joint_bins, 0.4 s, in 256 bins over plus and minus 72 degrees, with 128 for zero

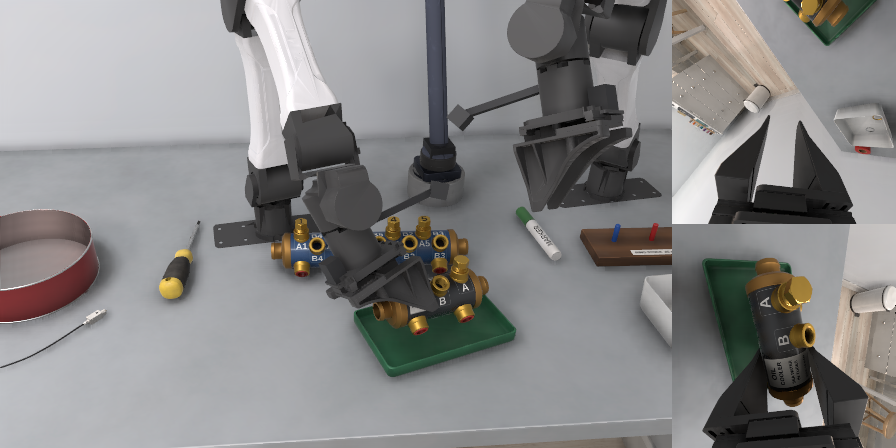R joints 11 -8 136 22 71 89, 356 -143 66, 39 41 -83, 85 19 49, 53. L joints 48 28 49 79 116 79, 394 -18 225, 57 2 -82, -50 81 -32, 36. Camera 999 -386 636, -82 17 -55, 20 98 0

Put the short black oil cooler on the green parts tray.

131 130 139 112 129 132 144 128 128 128 128 128 128 121
